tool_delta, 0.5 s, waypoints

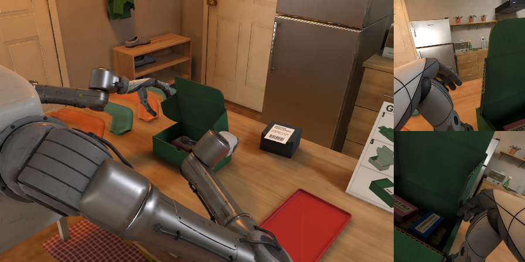R 87 633 932, -5 91 42, 52 -33 78, 77, tips 11 4 133, 24 99 135, 5 96 135, -11 97 131. L -109 557 1146, 63 77 -10, -60 40 -69, 77, tips 11 -4 133, 25 -97 135, 7 -96 135, -12 -97 131. Base. Camera 700, 1 50 86, 100 -3 0

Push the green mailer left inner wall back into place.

R499499502501500501484t500500500i492496499m509493499r500500500 L473525532493478493499t500499500i500500500m500500500r500500500 B500500500
